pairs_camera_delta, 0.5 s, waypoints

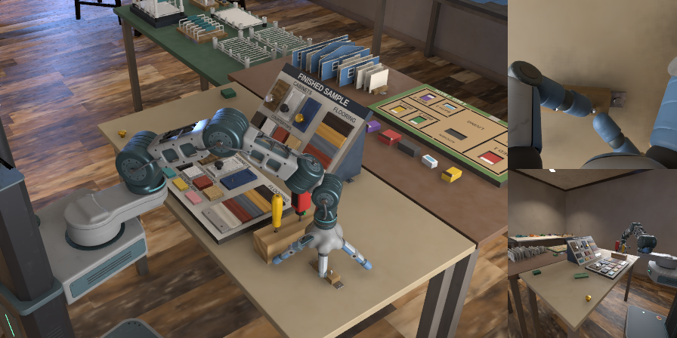R 185 268 1562, 1 81 58, 10 -58 81, 10, tips 0 -14 127, 124 0 138, 0 15 127, -124 0 138. Base. Camera 1137, -1 -82 -58

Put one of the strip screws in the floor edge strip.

position x=+0 y=+0 z=+0 rotation rx=+0.0 ry=-0.1 rz=+0.1 grip=-10 thumb thumb_x=+0 thumb_y=+6 thumb_z=+0 index index_x=-1 index_y=+0 index_z=+0 middle middle_x=+0 middle_y=-6 middle_z=+0 ring ring_x=+0 ring_y=+0 ring_z=+0 | base forward=+0 left=+0 turn_left=+0.0
